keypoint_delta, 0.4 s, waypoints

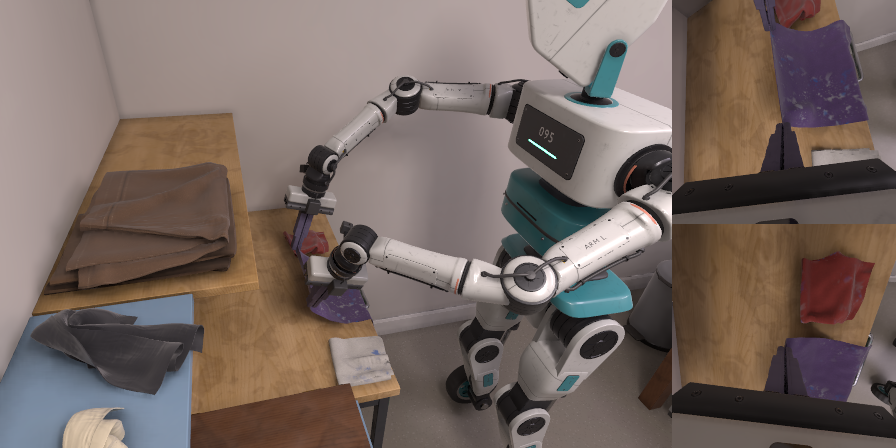R -91 716 973, -27 96 -11, 93 29 23, 2. L -35 719 753, -36 88 31, 93 30 24, 2. Base. Camera 1575, 1 55 83, 100 -3 0

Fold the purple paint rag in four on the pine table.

R488501497501500500492497498 L486501497496498499504500501 B500500500
